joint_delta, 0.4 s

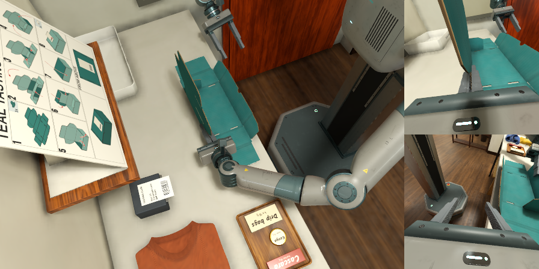R joints 13 68 -32 96 -59 78 -100, 404 -361 850, -18 78 -59, 97 23 0, 84. L joints 52 23 -72 66 -49 47 -88, 662 -59 850, 1 -94 -35, -100 -1 0, 3. Torso joints 757. Base. Camera 805 488 1887, -11 -45 -89, -93 36 -7

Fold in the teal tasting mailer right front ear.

R584414471466443508577500 L494495504487504507488497 B500500500
